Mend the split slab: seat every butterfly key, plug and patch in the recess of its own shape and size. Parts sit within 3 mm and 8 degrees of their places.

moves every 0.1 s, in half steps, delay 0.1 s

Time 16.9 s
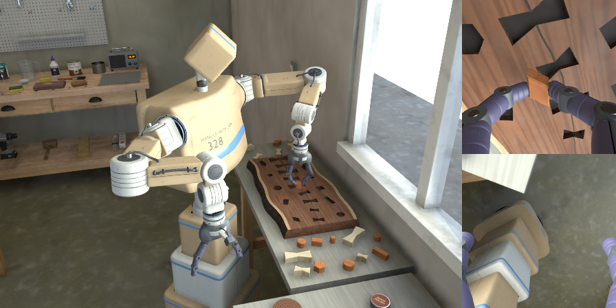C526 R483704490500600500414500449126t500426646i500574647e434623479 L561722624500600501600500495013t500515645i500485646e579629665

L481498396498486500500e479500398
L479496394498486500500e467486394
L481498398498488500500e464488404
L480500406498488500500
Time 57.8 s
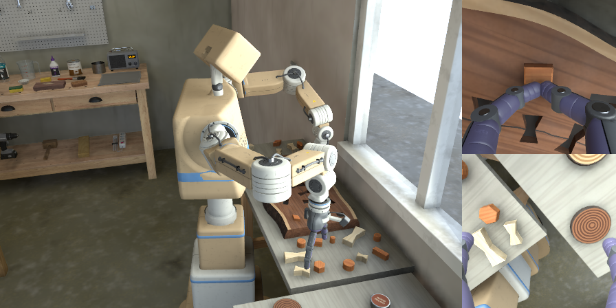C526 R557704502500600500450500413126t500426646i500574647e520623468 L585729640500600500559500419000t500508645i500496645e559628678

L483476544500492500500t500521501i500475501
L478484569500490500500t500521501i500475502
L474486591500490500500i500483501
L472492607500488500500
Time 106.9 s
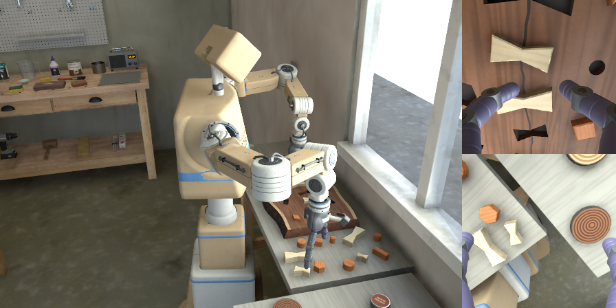C526 R557704502500600500450500413126t500426646i500574647e519622468 L566725661500600500596500530041t500529646i500471647e550632708

L535494602500504500500
L535496602500504500500
L535494602
L537494603502504498500e476488529
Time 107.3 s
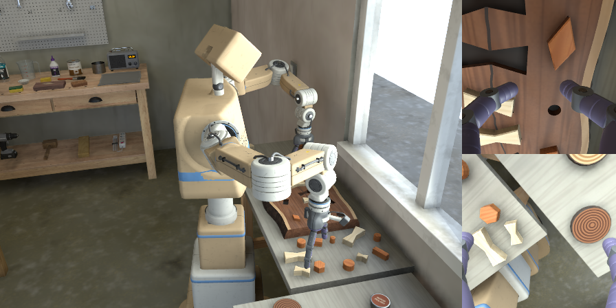C526 R557704502500600500450500413126t500426646i500574647e519622468 L574724681500600499596501527042t500529646i500471647e542631719

L537494603502504498500
L536494598502504498500
L528496583
L519496559500502498500
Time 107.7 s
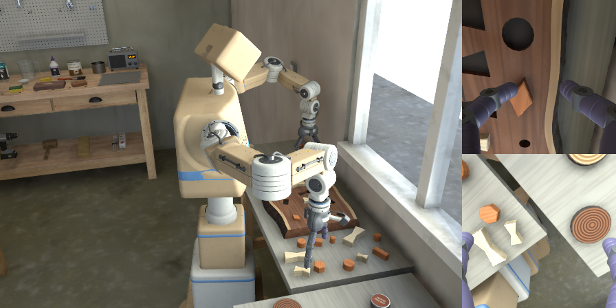C526 R557704502500600500450500413126t500426646i500574647e519622468 L581723700500600500597500525042t500529646i500471647e539629723

L511496532
hold
hold
hold
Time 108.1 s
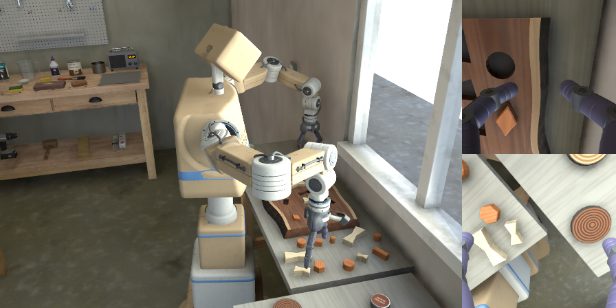C526 R557704502500600500450500413126t500426646i500574647e519622468 L585723708500600500597500524042t500529646i500471647e538629724

L496498499
hold
B498507500
B496518500
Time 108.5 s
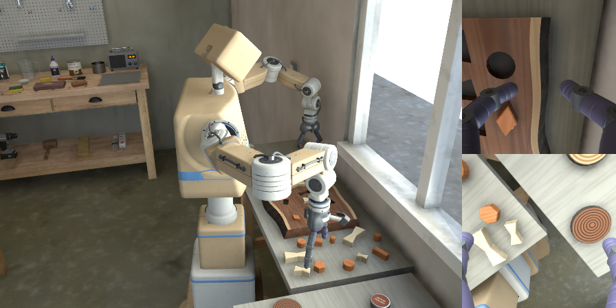C526 R557704503500600500450500413126t500426646i500574647e519622469 L584723708500600500597500524042t500529646i500471647e538629725

B493531500
B490542500
L497500508 B487551501
B486555501
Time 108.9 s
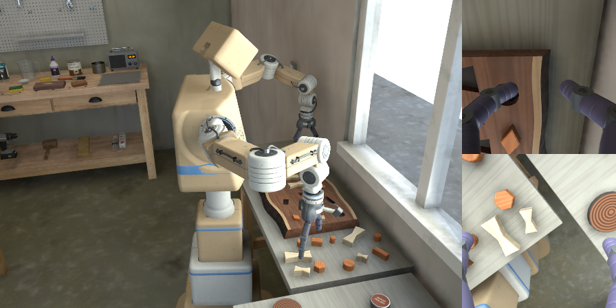C526 R553704519500600500450500413126t500426646i500574647e515622485 L580723725500600500597500524042t500529646i500471647e534630741

B486558501
B486557500
B487552500
B489545501
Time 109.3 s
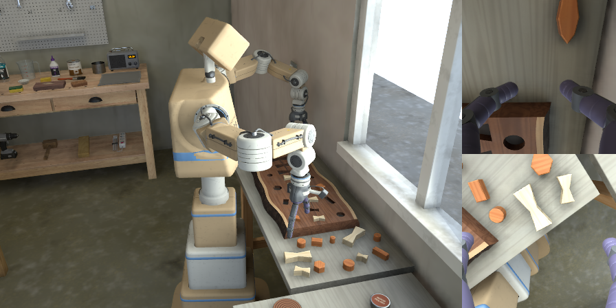C526 R547704542500600500450500413126t500426646i500574647e510622507 L575723747500600500597500524042t500529646i500471647e528629763

B492533501
B495521500
hold
hold
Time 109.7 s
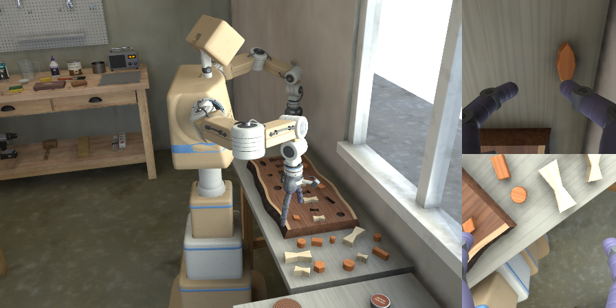C526 R545704552500600500450500413126t500426646i500574647e507622517 L572723758501600500597500524042t500529646i500471647e526629773

hold
hold
hold
L513504508
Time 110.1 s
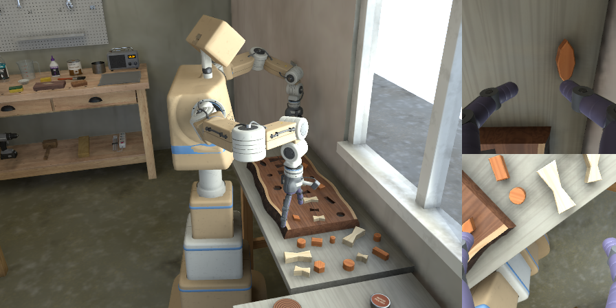C526 R545704551500600500450500413126t500426646i500574647e507622517 L572723757500600500597500524042t500529646i500471647e526629773

R498498500 L531512511
L540526514
L540540514
L529542510
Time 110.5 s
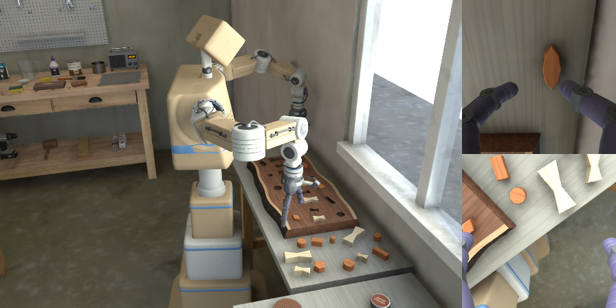C526 R545704551500600500450500413126t500426646i500574647e507622517 L580729760500600500597500524042t500529646i500471647e532633767

L511534506
L500518502
Lt500501501
hold
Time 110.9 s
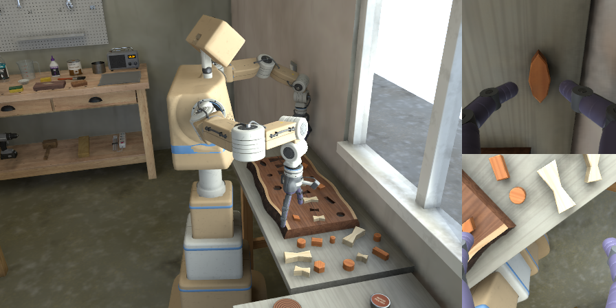C526 R545704551500600500450500413126t500426646i500574647e507622517 L581734760501600500597500524041t500529646i500471647e533637764

hold
Lt500501500
hold
hold
L498496500
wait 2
L498512500t500495500i500505500
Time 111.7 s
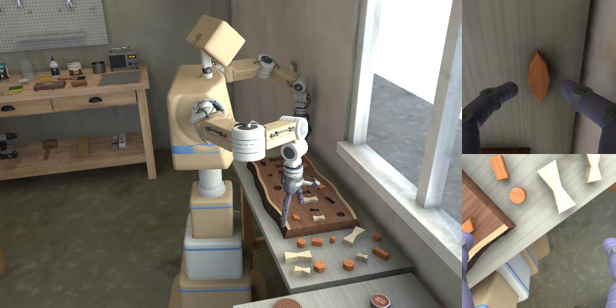C526 R545704551500600500450500413126t500426646i500574647e507622517 L582734760501600500597500524042t500529646i500471647e533637764

L498526498500502502500t500494500
L498530500500502502500t500494500i500505500
L498520498t500494500i500505500
L496510499t500494500i500505500
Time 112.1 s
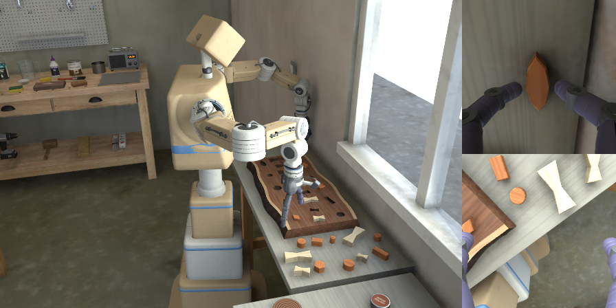C526 R545704551500600500450500413126t500426646i500574647e507622517 L582739760500600500597500523029t500522646i500476647e535640762

Lt500494500i500505500
Lt500494500i500505500
Lt500493497i500510497
Lt500478489i500532484
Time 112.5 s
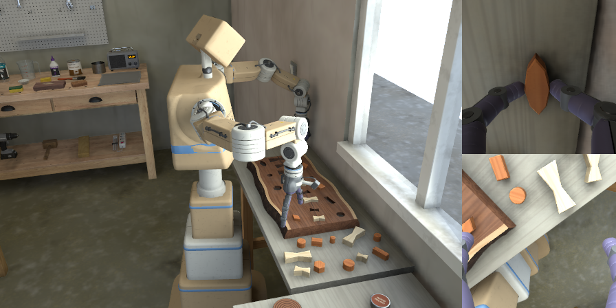C526 R545704551500600500450500413126t500426646i500574647e507622517 L582739760500600500597500523022t500518647i500479647e535641762

L496494501t500466479i500548467
L496478501t500464476i500552461
L496458499t500464476
L489434490500498500500t500465477
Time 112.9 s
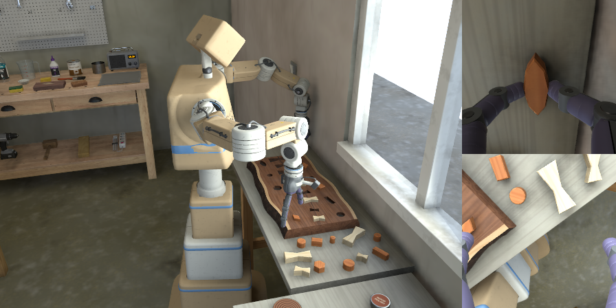C526 R545704551500600500450500413126t500426646i500574647e507622517 L582736760500600500597500523018t500515645i500480646e534638763

L479422477500496500500
L462436456t500466478
L445456435500496500500
L435478422
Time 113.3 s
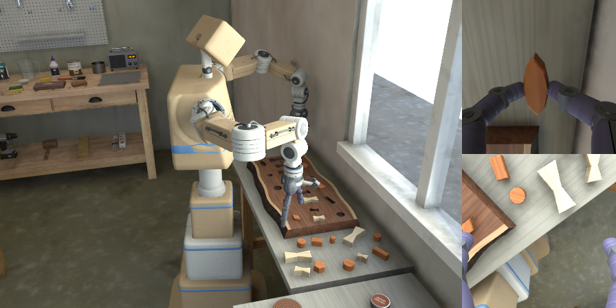C526 R545704551500600500450500413126t500426646i500574647e507622517 L577724754501600500597499525018t500515644i500480646e531632768

L431490419500496502500e495492507
L431498417
L429498417498496502500
L431498417
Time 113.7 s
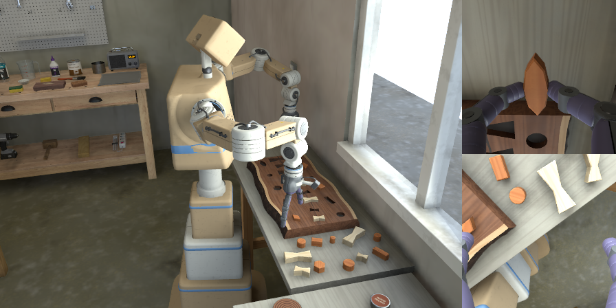C526 R545704551500600500450500413126t500426646i500574647e507622517 L562722735501600500596499528018t500515645i500480646e529630770

L431498419498498502500
L431498417500498502500e532492460
L431498417500496502500e538484447
L431498417e541488439
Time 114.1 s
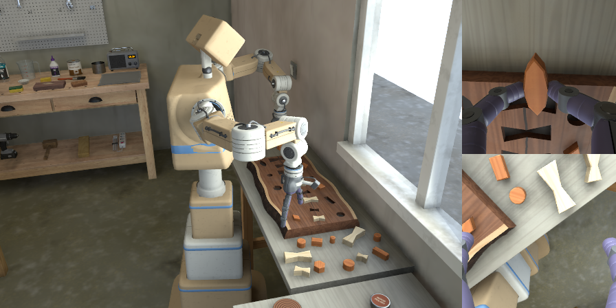C526 R545704551500600500450500413126t500426646i500574647e507622517 L548722718501600500595499530018t500515644i500480646e534629763

L433500419498496502500
L440500428
L448504442
L460502456500498502500
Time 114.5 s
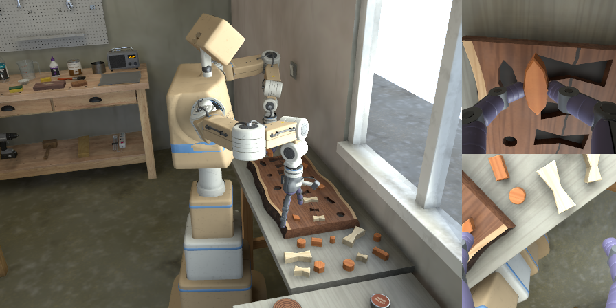C526 R545704551500600500450500413126t500426646i500574647e508621517 L536723703500600500595500531018t500515644i500480646e541630750

L470502467e516494458
L482500483
hold
hold
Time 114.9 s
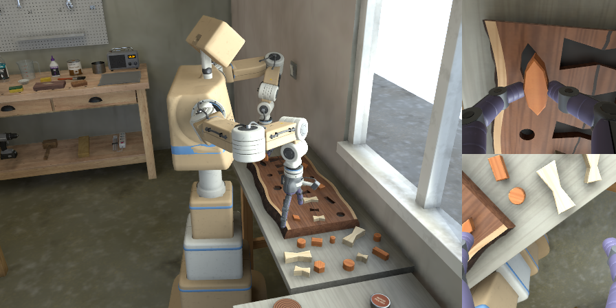C526 R545704551500600500450500413126t500426646i500574647e507622517 L532723698500600500595500532018t500515644i500480646e544629744

hold
hold
hold
L500498502
Lt500466479i500552461
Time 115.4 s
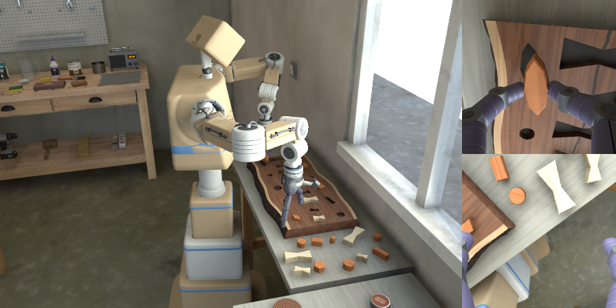C526 R545704551500600500450500413126t500426646i500574647e507622517 L532723698500600500595500532018t500515644i500480646e544629744

hold
hold
L488514502508496501500
L480528501514492502500e516512450
L484530500e511512453
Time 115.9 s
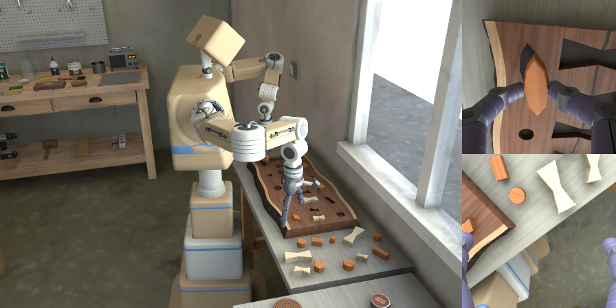C526 R545704551500600500450500413126t500426646i500574647e507622517 L531726699499600503594500534018t500515645i500480646e545631739

L494522501504498499500e505512479
L495518503
L497516504
L495522503
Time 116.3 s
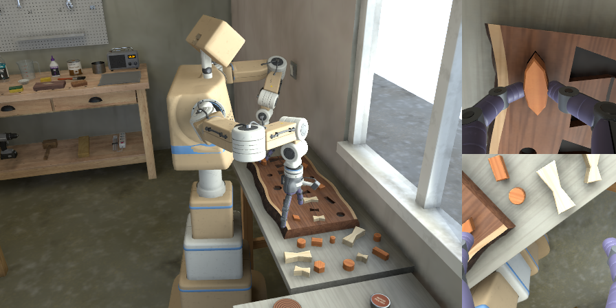C526 R545704551500600500450500413126t500426646i500574647e507622517 L530730699499600507593499536018t500515645i500480646e546633736

L495528505
L495524505
Lt500465477i500551464
hold
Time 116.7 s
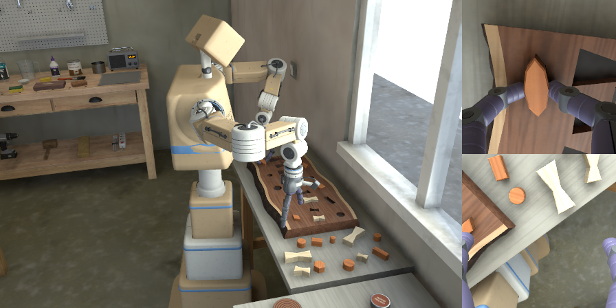C526 R545704551500600500450500413126t500426646i500574647e508622517 L530732699499600506594498535018t500515644i500481645e546635737

hold
L497508504t500480491i500530487
L498502502t500500501i500501500
L498500502t500502500i500499500
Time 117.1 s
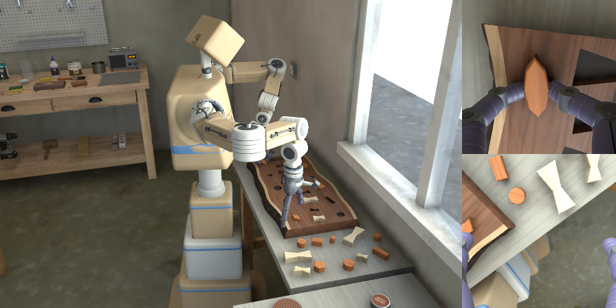C526 R545704551500600500450500413126t500426646i500574647e508622517 L530732699499600506593499536018t500515644i500480645e546635737

L497496504500500500500t500503500i500498500
L495480505492500499500
L493464507486500496500
L493468507
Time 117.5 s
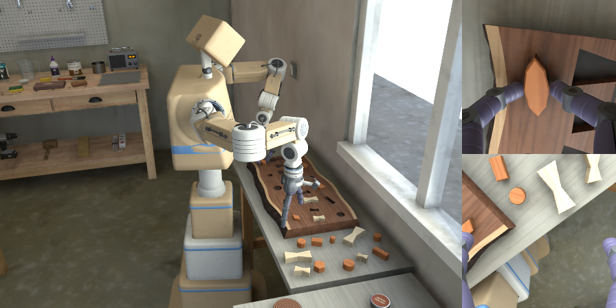C526 R545704551500600500450500413126t500426646i500574647e508622517 L530730699499600503593500536025t500519645i500478645e545632741

L495486503496500499500t500503500
Lt500504501i500500501
Lt500504501i500499501
L498498502500506500500t500498501i500503501
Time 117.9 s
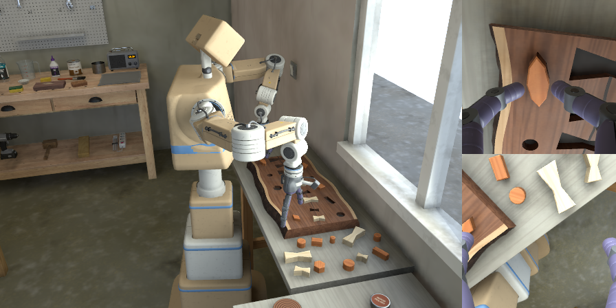C526 R545704551500600500450500413126t500426646i500574647e507622517 L529727699500600500593500536028t500522645i500477646e544631743

L498498502500536500500
L497498504500568500500t500496500i500504500
L498498502500586500500t500495500i500505500
L498498502500590500500i500505500e501496496
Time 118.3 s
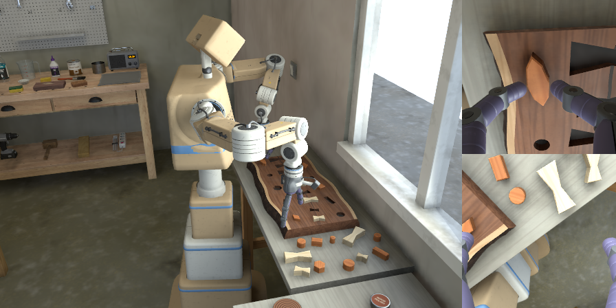C526 R545704551500600500450500413126t500426646i500574647e507622517 L529727699500600500600500505022t500519646i500481646e544631743

L498498502500590500500t500496500i500505500
L498498502500590500500t500496500i500505500
L498498502498588500500t500496500i500505500
L498498502498590500500t500496500i500505500e500492502
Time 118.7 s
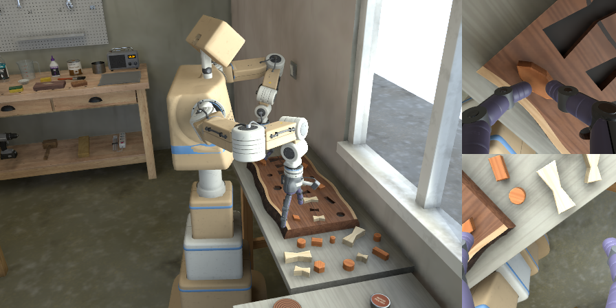C526 R545704551500600500450500413126t500426646i500574647e507622517 L529727699500600500583500445010t500513646i500486647e544631743

L498498502500588498500t500496500i500505500
L498500502500582498500t500496500i500505500
L495516503500554500500t500496500i500505500
L495528505t500496500i500505500
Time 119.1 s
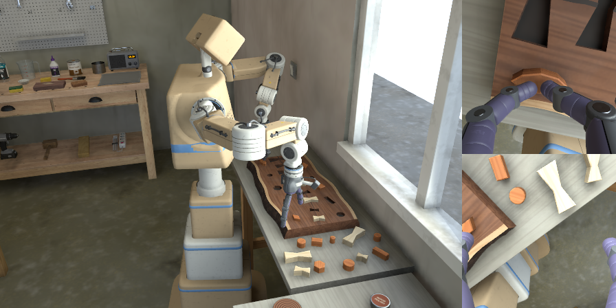C526 R545704551500600500450500413126t500426646i500574647e508621517 L529728699500600500539500408000t500508646i500492647e544631742

L495530505500504500500t500498499i500504498
L495532505500500500500t500494497i500509496
L495532507t500490496i500515493
Li500515494
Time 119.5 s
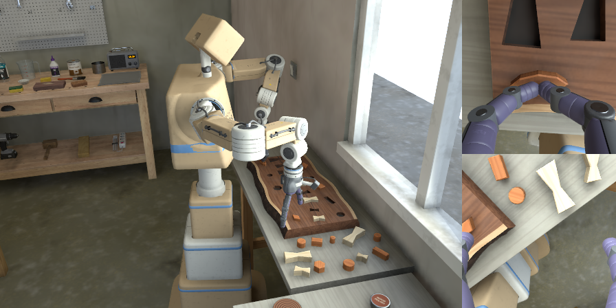C526 R545704551500600500450500413126t500426646i500574647e508621517 L529730699501600499534499406000t500506644i500494644e544632743

L493528509
hold
R497498504t500505500i500494500 L493524509t500492498i500514495
R501512506t500512500i500488500 L493504509t500499500i500506498
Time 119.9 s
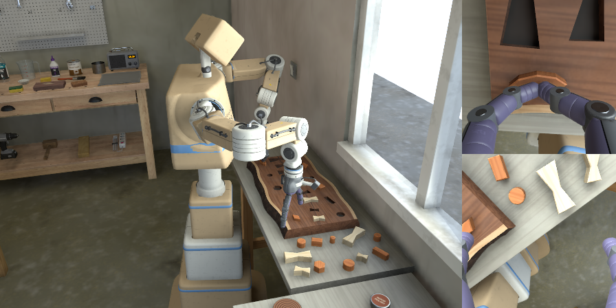C526 R545704551500600500450500413126t500426646i500574647e508621517 L529730699501600499534498406000t500506643i500494644e544632743

R505528509500502500500t500512500i500489500e513500508 L494482511t500513502i500490501
R512548512t500510500i500489500e524502514 L499472522t500521502i500479502
R516564513500504498500t500507500i500489500e532516517 L505466533t500520501i500478502
R522576517500504498500t500505500i500489500e543536523 L512462554
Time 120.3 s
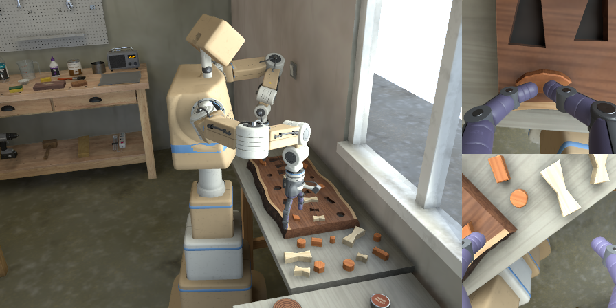C526 R547712553500600500450500414103t500440646i500559647e513623520 L529726702500600500534499406022t500521646i500483646e543628747

R527576522500504498500t500505500i500489500 L518456571t500504500
R525566524500504500500t500506500i500489500 L522456586
R521560519t500507500i500489500 L524460595
R514544514500502498500t500508500i500489500 L524462597
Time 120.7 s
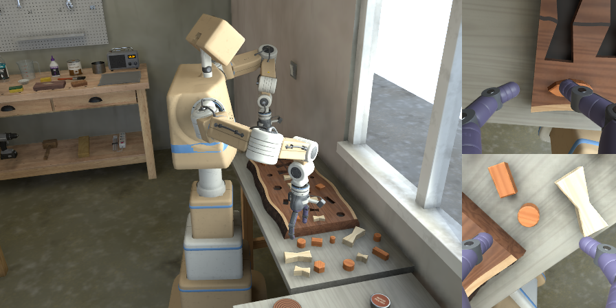C526 R553727557499600500447499415082t500447647i500546647e522630525 L534718717500600499535499406040t500529646i500472647e531622766

R509530509t500508500i500489500 L522460594
R503514505500502498500t500508500i500495500 L522460594e424484564
Rt500508500i500495500 L525462593
Rt500507500i500496500 L524466584
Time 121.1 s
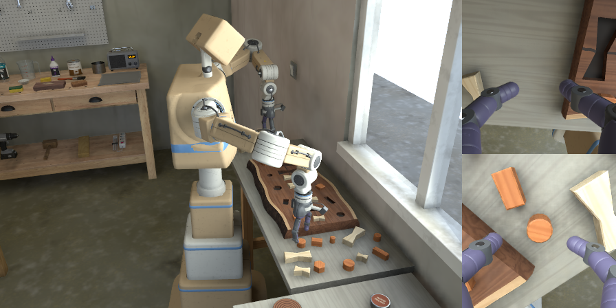C526 R555733558500600500446500416062t500457647i500536647e524633527 L539710737500600499535499406040t500529646i500472647e514619781

R498498500t500503500i500493499 L518470571
Rt500516496i500473492 L512476554
Rt500505500i500499500 L509482538
Rt500503500i500501501 L505490519
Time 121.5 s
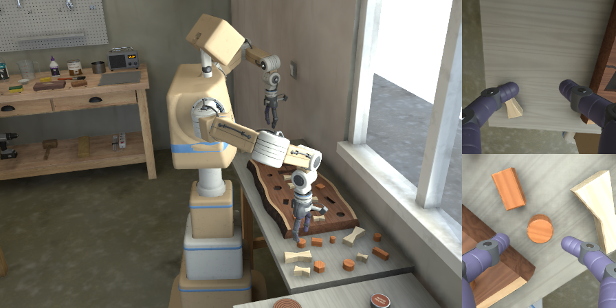C526 R555733558500600500446500416035t500469645i500520644e523633527 L543705750500600499535499406040t500529646i500472647e506619786

Ri500513503
hold
hold
hold
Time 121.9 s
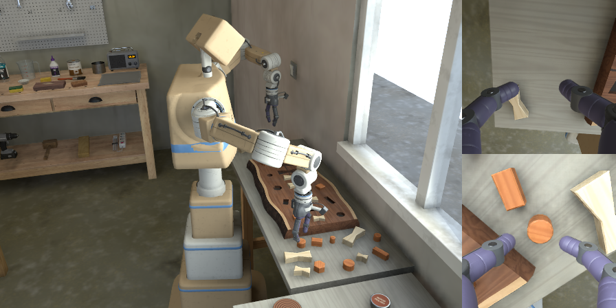C526 R555733558500600500446500416046t500468646i500530647e523633527 L544705752500600500535500406040t500529646i500472647e506619786

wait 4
R496496499
L496496497
hold
hold
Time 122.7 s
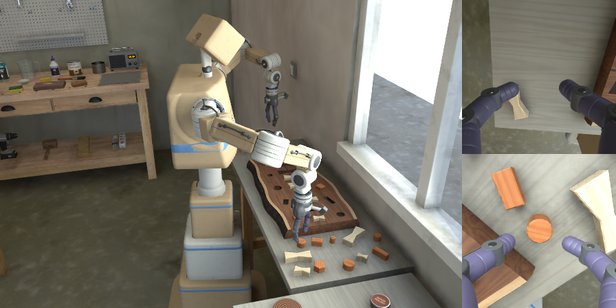C526 R555733558500600500446500416047t500468646i500531647e523633527 L543704751500600500535500406040t500529646i500472647e506619786

L498498500
R498498500500502500500
R498498500500510500500
R500500498500520500500
R501502496500526500500
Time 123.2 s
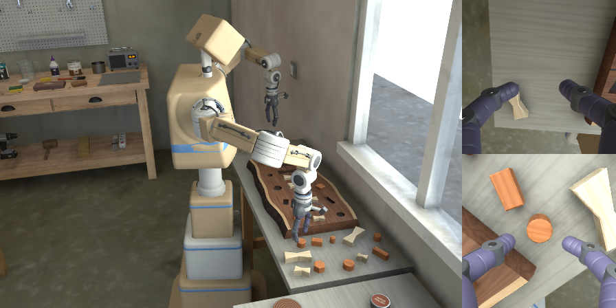C526 R555733558500600500440500420047t500468646i500531647e523633527 L544704751500600500535500406040t500529646i500472647e506619786

R501504496500526500500
R500514498500518498500
R498524500
R496526499
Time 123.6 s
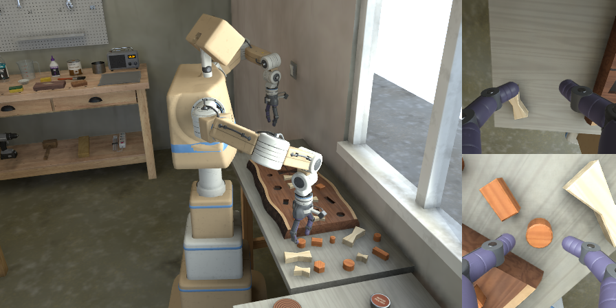C526 R555736558500600500430500428047t500468646i500531647e523634527 L544704751500600500535500406040t500529646i500472647e506619786

R498518500500500500500
R498510500
hold
hold
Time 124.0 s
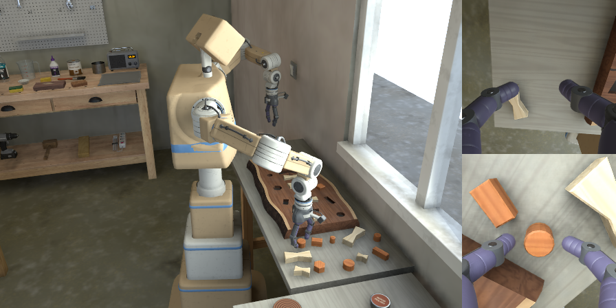C526 R555739558500600500430500428047t500468646i500531647e524637527 L544704751500600500535500406040t500529646i500472647e506619786

hold
Rt500505500i500495500
hold
Rt500505500i500495500
Rt500505500i500495500
Rt500505500i500495500
